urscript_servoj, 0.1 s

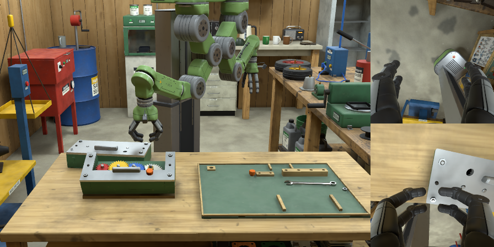R joints 94 -44 75 82 99 165 151, 40 -469 955, -8 10 -99, -80 -60 0, 21, tips 19 -18 131, 18 19 130, -18 18 130, -18 -19 130. L joints 92 -50 77 89 71 -161 110, 71 468 978, 0 0 -100, 66 -76 0, 126, tips 18 74 147, 18 -74 147, -18 -74 147, -18 74 147. Torso joints 777. Base. Camera 941 -1637 1498, -50 81 -31, 85 53 0
servoj([1.6484, -0.7680, 1.3165, 1.4274, 1.7351, 2.8800, 2.6365]) # right
rq_move(212) # right
set_thumb([0.019, -0.018, 0.131]) # right
set_index([0.018, 0.019, 0.130]) # right
set_middle([-0.018, 0.018, 0.130]) # right
set_ring([-0.018, -0.019, 0.130]) # right
servoj([1.6075, -0.8644, 1.3511, 1.5600, 1.2408, -2.8056, 1.9202]) # left
rq_move(0) # left
set_thumb([0.018, 0.074, 0.147]) # left
set_index([0.018, -0.074, 0.147]) # left
set_middle([-0.018, -0.074, 0.147]) # left
set_ring([-0.018, 0.074, 0.147]) # left
set_torso([0.777])
set_base([0.000, 0.000, 0.0000])

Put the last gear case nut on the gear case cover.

servoj([1.6525, -0.7651, 1.3160, 1.4245, 1.7371, 2.8790, 2.6336]) # right
rq_move(211) # right
set_ring([-0.018, -0.018, 0.130]) # right
servoj([1.6123, -0.8667, 1.3516, 1.5626, 1.2432, -2.8067, 1.9169]) # left
set_base([0.046, 0.014, 0.0011])
